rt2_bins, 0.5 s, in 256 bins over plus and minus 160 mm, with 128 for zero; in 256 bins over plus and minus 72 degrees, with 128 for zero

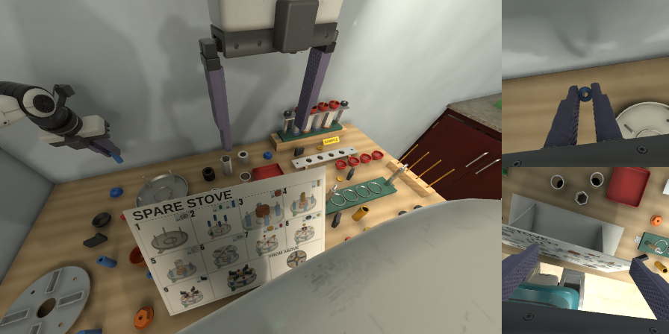R 342 -149 1198, 0 0 -100, 0 -100 0, 128. L 716 233 972, 41 -4 -91, -11 -99 0, 18. Base. Head -24 49. Camera 142 -32 1368, 60 -27 -75, -41 -91 0

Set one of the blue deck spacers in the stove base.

0 128 128 128 128 128 128 0 72 86 134 128 128 127 255 128 128 128 128 128
